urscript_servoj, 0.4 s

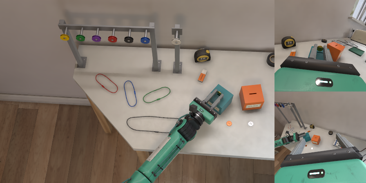R joints 28 59 -17 132 -124 55 17, 571 -243 361, 78 49 -40, 55 -83 6, 110. L joints 25 28 -44 87 3 3 -146, 711 94 103, 79 -61 1, -61 -79 1, 22. Torso joints 690. Camera 6 217 1672, 40 12 -91, 10 -99 -9
servoj([0.4951, 1.0221, -0.2993, 2.3092, -2.1620, 0.9631, 0.2986]) # right
rq_move(0) # right
servoj([0.4419, 0.4915, -0.7674, 1.5135, 0.0556, 0.0536, -2.5409]) # left
rq_move(205) # left
set_torso([0.690])

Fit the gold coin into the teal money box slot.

servoj([0.4374, 0.4899, -0.7652, 1.5176, 0.0531, 0.0500, -2.5427]) # left
rq_move(255) # left
